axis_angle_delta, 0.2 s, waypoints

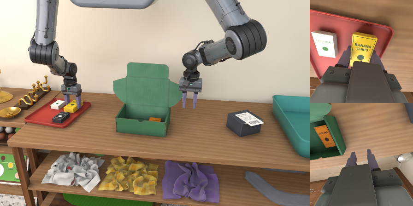R 126 -270 1023, 0 0 -100, 2 -100 0, 35. L 270 363 888, 0 0 -100, -10 -100 0, 57. Base. Camera -966 -308 1544, 89 16 -43, 18 -98 1

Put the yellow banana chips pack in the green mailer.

right position: 0.0 0.0 0.0
left position: -0.4 -0.4 3.1; rotation: 0.36 0.75 0.55 0.1; gripper: 5.5
base: 0.0 0.0 0.0
